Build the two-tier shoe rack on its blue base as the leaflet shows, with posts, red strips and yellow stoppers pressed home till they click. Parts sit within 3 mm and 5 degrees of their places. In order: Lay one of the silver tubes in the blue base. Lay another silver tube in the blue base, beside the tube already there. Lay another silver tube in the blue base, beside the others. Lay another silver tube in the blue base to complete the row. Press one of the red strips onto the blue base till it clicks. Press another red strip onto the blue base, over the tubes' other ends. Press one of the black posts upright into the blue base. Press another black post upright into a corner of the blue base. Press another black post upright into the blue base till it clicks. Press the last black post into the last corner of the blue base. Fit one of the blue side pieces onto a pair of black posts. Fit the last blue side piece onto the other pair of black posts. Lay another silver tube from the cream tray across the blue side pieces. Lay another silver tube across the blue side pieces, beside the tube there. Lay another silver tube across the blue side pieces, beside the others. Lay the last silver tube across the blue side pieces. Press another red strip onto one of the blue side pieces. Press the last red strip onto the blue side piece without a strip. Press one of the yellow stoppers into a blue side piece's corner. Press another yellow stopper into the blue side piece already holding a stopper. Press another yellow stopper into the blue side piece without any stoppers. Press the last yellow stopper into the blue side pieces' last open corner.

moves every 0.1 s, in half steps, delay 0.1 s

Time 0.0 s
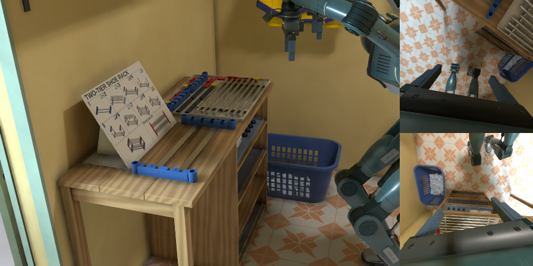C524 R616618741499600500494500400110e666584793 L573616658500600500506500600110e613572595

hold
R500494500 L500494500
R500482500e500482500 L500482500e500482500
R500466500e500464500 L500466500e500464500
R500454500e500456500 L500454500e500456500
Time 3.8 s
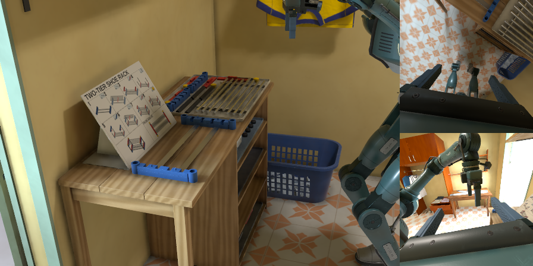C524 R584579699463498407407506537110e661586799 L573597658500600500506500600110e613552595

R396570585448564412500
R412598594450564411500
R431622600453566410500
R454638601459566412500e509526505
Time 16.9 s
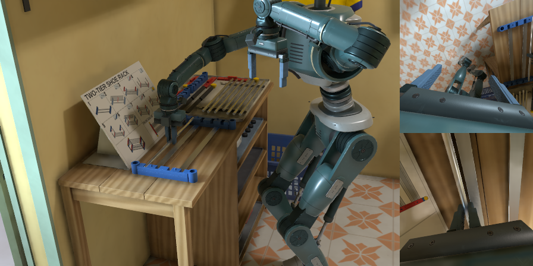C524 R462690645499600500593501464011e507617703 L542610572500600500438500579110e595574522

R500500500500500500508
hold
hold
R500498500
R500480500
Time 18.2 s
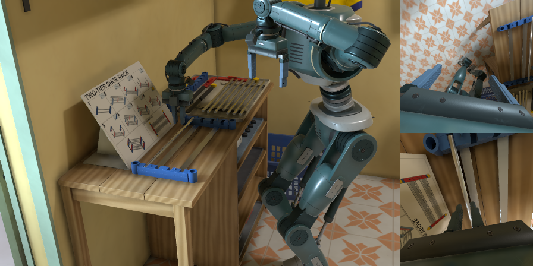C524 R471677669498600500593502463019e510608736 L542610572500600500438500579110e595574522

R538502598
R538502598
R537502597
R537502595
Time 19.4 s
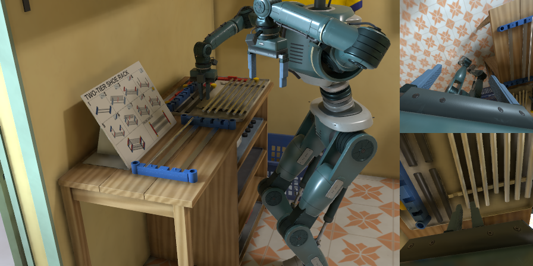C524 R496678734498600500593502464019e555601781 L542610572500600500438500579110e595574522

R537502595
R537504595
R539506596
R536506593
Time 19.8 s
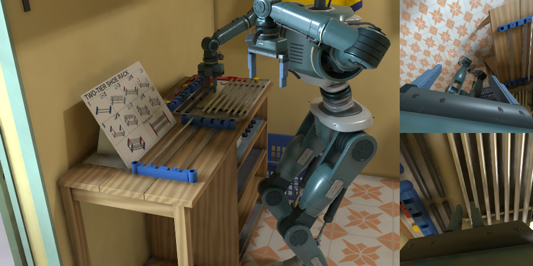C524 R505679756499600500593501464019e571598785 L542610572500600500438500579110e595574522

R533508588
R525512567
R518514543e522502503
R508510521
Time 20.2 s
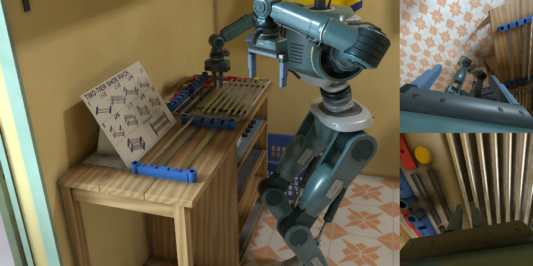C524 R511681773499600500593501465019e580596786 L542610572500600500438500579110e595574522

R500502506500500500500
hold
hold
R501516498
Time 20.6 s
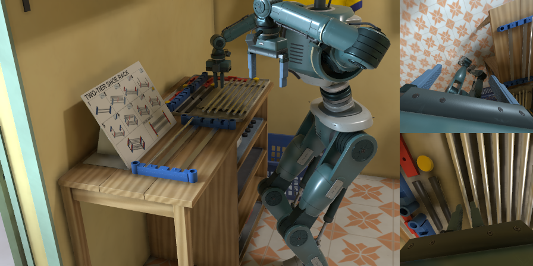C524 R512682774499600500593501465019e580596786 L542610572500600500438500579110e595574522

R499532497
R498534499
R498532499
R500528500
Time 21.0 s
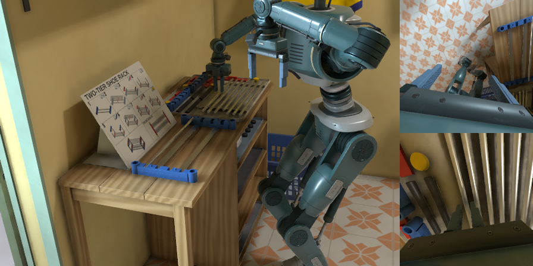C524 R512688774499600500594501465019e576597786 L542610572500600500438500579110e595574522

R500522500
R500512500
hold
hold
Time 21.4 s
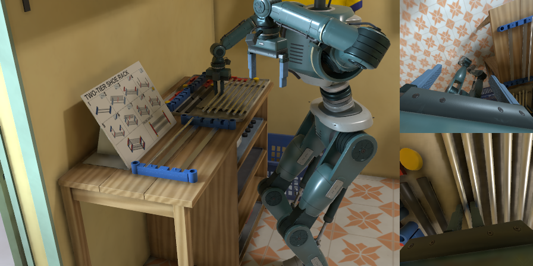C524 R512692774499600500594501465019e575597786 L542610572500600500438500579110e595574522

R500500500500500500481
hold
hold
hold
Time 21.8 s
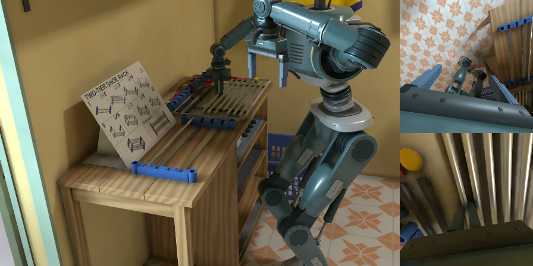C524 R512692774499600500594501465011e575597786 L542610572500600500438500579110e595574522

hold
hold
R500480500
R499460496
R492448472
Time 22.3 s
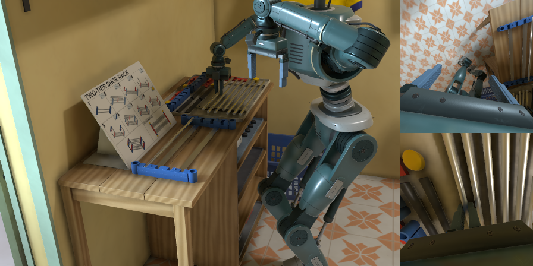C524 R512688774499600500594501465011e577597786 L542610572500600500438500579110e595574522

R486446445
R480458423
R474472408
R472482401
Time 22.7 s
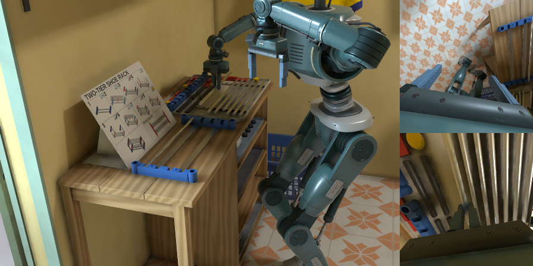C524 R507679758499600501593501464011e572598785 L542610572500600500438500579110e595574522

R473488399
R474494402
R475496400
R473498399e417510472
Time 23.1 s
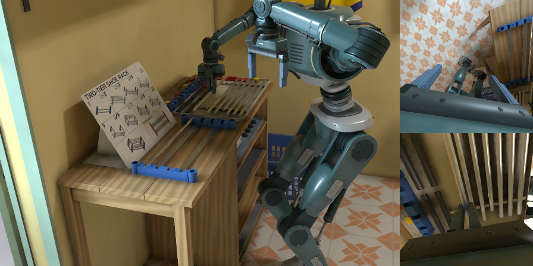C524 R501677736499600501593501464011e557601782 L542610572500600500438500579110e595574522

R473498399
R470496401
R472498401
R475498400
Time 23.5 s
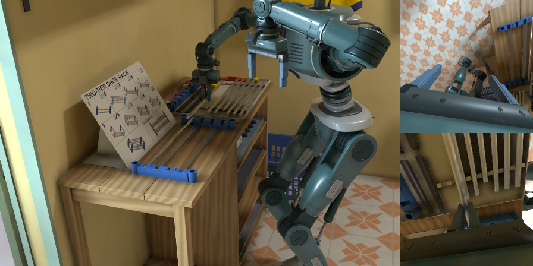C524 R494676710499600500593501464011e538604772 L542610572500600500438500579110e595574522

R475500400e422508436
R473500399
R472500401
R474504404500502500500
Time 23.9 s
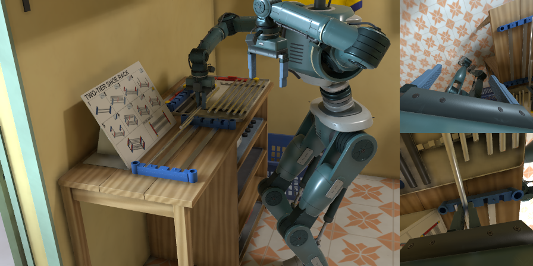C524 R489676691499600500593501464011e522606757 L542610572500600500438500579110e595574522

R476506409
R482508431
R488510457
R494508479
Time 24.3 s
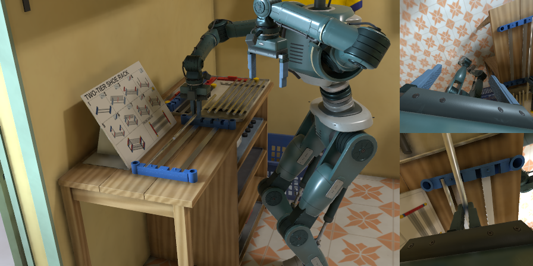C524 R485678675499600501593501463011e513609743 L542610572500600500438500579110e595574522

hold
hold
hold
R491500481
R482500459e480494458
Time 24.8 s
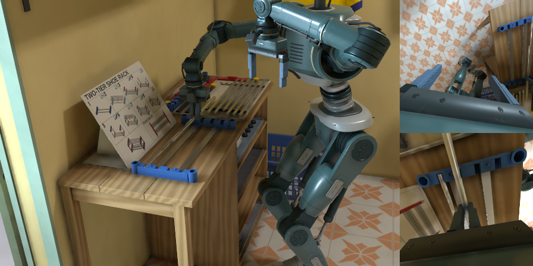C524 R485679674499600500593501463011e512610741 L542610572500600500438500579110e595574522

R476500444503500499500e475496440
R474500437
R476502436502500501500
R475502438504500501500
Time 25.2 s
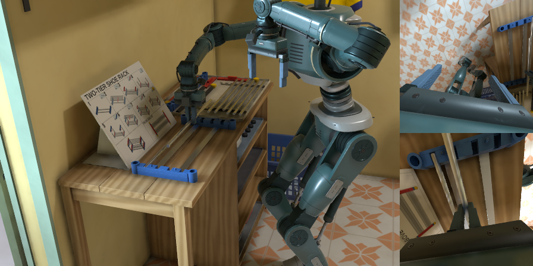C524 R480679661500600502593500463011e507610726 L542610572500600500438500579110e595574522

R476502442
R479504445
R481508452500500500500
R482510457
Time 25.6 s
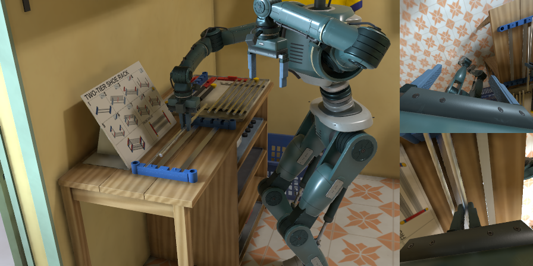C524 R475680648500600503593501463011e506612712 L542610572500600500438500579110e595574522

R487514469
R493520481
R497522491
R499522497
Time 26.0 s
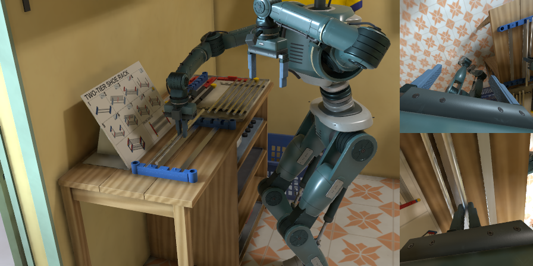C524 R472684642500600503593501463011e506614705 L542610572500600500438500579110e595574522

R499520497
R499516496
R499512496497500501500
R499510497
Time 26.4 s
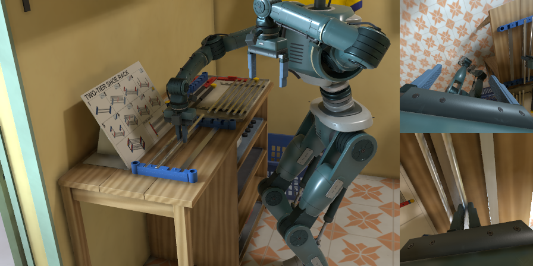C524 R472688641500600503593501463011e507616704 L542610572500600500438500579110e595574522

R498510499496500501500
R500510500496500501500
R500506500e499496504
hold
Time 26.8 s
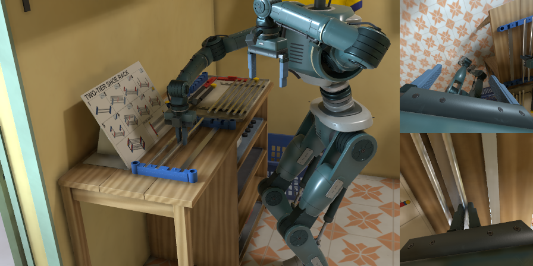C524 R472690641499600500593501463011e507617705 L542610572500600500438500579110e595574522

hold
hold
R500500500500500500510
R500500500500500500508
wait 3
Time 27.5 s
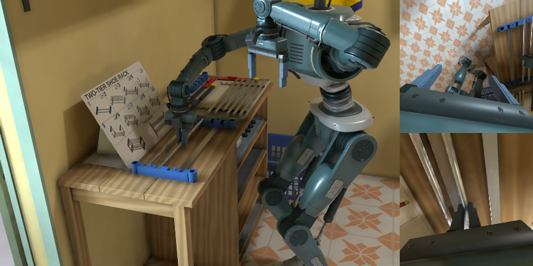C524 R472690641499600500593501464012e507617705 L542610572500600500438500579110e595574522

hold
hold
hold
R500490500
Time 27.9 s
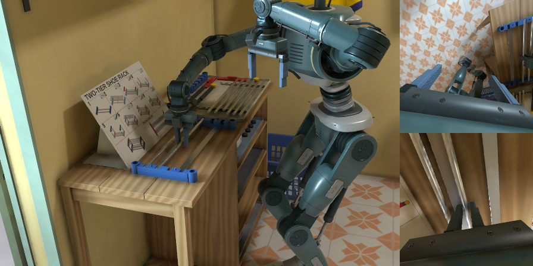C524 R472690641499600500593501463019e507617705 L542610572500600500438500579110e595574522

R500472500
R506456514
R515452540
R522460563
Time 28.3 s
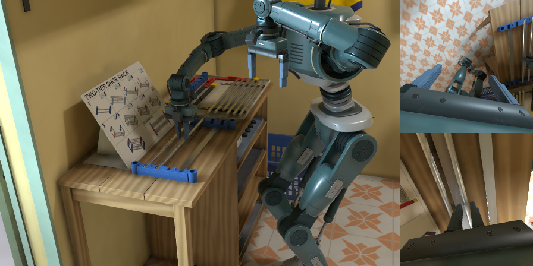C524 R474682645499600500593501463019e506613712 L542610572500600500438500579110e595574522

R529472582
R533486594e517482600
R536492599
R535496597
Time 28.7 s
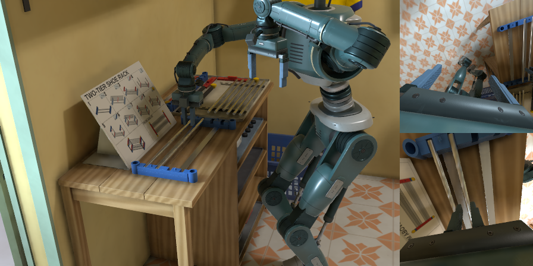C524 R481677668499600500593501463019e509609733 L542610572500600500438500579110e595574522

R535500597
R537502597
R535502597
R535502595
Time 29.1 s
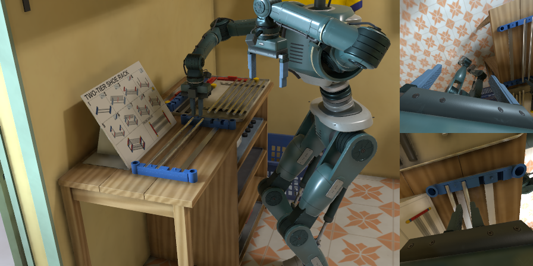C524 R488677687499600500593501463019e520608754 L542610572500600500438500579110e595574522

R535502595e561482574
R535504597
R535502597
R535502595
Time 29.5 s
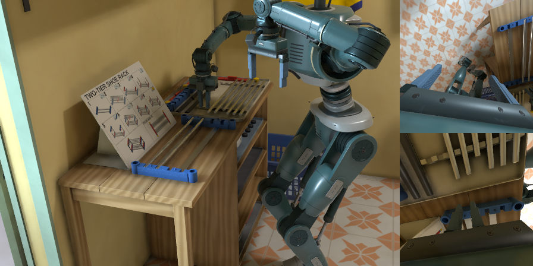C524 R496678708499600500593501464019e535604770 L542610572500600500438500579110e595574522

R533502594500498500500
R533502596
R535502597
R535502597
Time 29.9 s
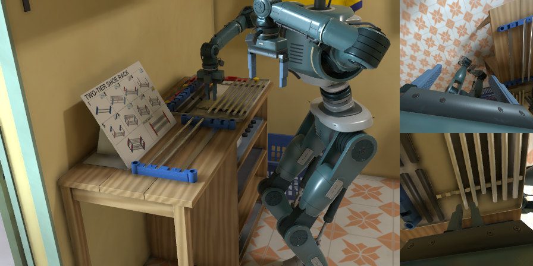C524 R504679730499600500593501464019e555601781 L542610572500600500438500579110e595574522

R535502597
R533502594
R535504597
R533506596
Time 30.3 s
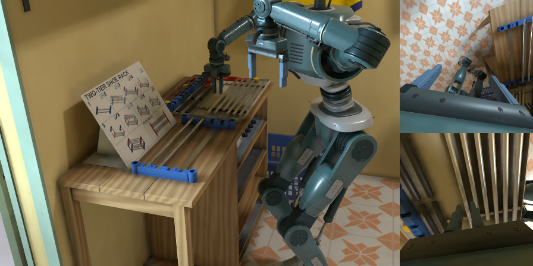C524 R511679752499600500593501464019e573597785 L542610572500600500438500579110e595574522

R534508592e563490505
R529510576
R519512554
R511512531
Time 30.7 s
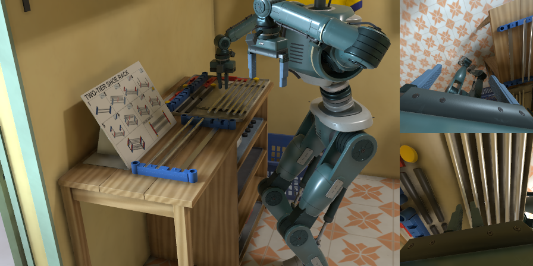C524 R517681768499600500593501464019e584595786 L542610572500600500438500579110e595574522

R505506512
hold
hold
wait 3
R498500499
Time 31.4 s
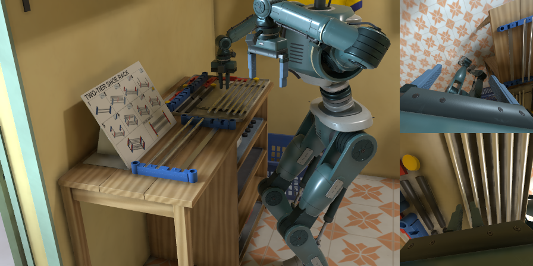C524 R518682770499600500593501464019e584595786 L542610572500600500438500579110e595574522

hold
hold
hold
R498516499
R496532499
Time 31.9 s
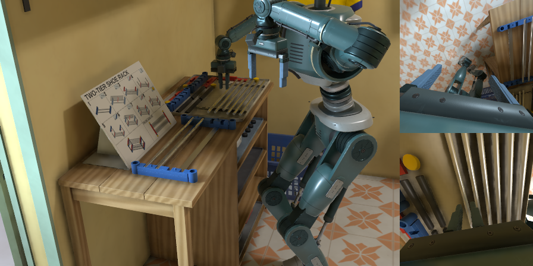C524 R518682770499600500593501464019e583595786 L542610572500600500438500579110e595574522

R498536499
R500532500
R500526500
R500522500
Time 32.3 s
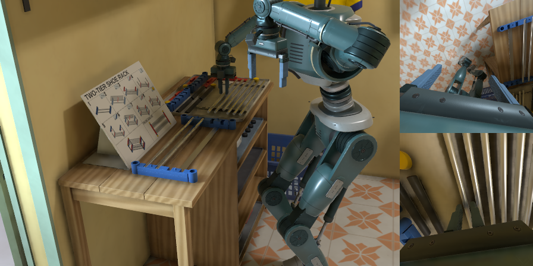C524 R517690770499600500593501464019e579596786 L542610572500600500438500579110e595574522

R500512500
R500504500
hold
R500500500500500500481
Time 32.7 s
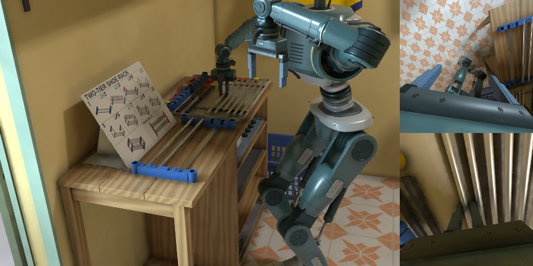C524 R517692770499600500593501464019e578596786 L542610572500600500438500579110e595574522

hold
hold
hold
hold
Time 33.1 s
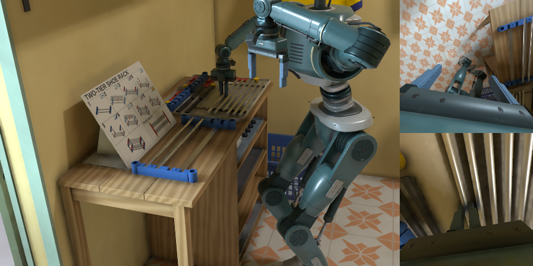C524 R517692770499600500593501464011e578596786 L542610572500600500438500579110e595574522

hold
R500480500
R499462496
R493456468
R486460439
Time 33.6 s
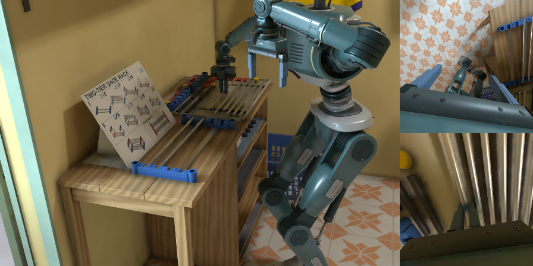C524 R517686767499600500593501464011e581596786 L542610572500600500438500579110e595574522

R480470418
R479482407
R479488401
R479492401
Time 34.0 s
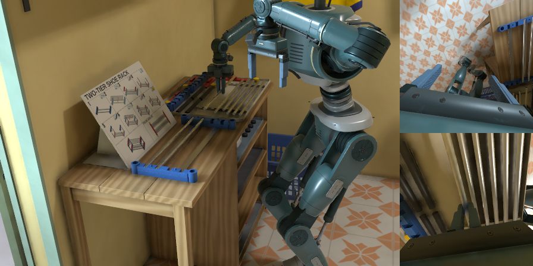C524 R512681747499600501593501464011e571598785 L542610572500600500438500579110e595574522

R479494401
R479496401
R477498400e411516470
R479498401
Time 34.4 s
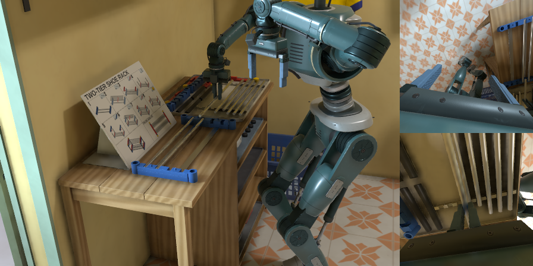C524 R507680725499600500593501464011e553602780 L542610572500600500438500579110e595574522

R478496403
R478498403
R477498400
R479498401
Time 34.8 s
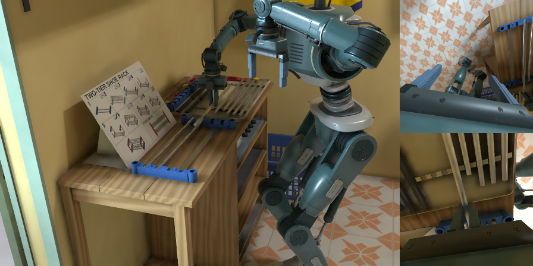C524 R502679700499600500593501464011e533606768 L542610572500600500438500579110e595574522

R478498403e426510429
R478496403e432506424
R478496403e439510420
R480498410e450508426
